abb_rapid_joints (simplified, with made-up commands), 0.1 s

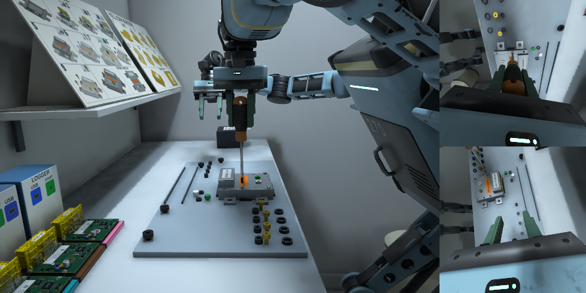R joints 107 49 -59 90 -67 84 -49, 556 -199 183, 0 66 -75, 100 1 1, 42. L joints 153 22 -107 102 119 -81 148, 457 62 200, 1 0 -100, 96 -27 1, 33. Torso joints 364. Base. Camera 451 759 308, 8 -97 -23, -100 -7 -4
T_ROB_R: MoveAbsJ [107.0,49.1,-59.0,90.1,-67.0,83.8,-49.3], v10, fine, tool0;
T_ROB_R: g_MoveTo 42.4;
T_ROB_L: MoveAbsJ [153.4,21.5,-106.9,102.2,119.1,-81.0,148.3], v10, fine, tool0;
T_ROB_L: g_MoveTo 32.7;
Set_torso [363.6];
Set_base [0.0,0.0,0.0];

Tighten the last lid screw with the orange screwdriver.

T_ROB_L: MoveAbsJ [153.7,21.6,-107.6,102.1,119.4,-80.6,153.2], v30, fine, tool0;
T_ROB_L: g_MoveTo 0.3;
Set_base [-0.1,0.0,0.0];
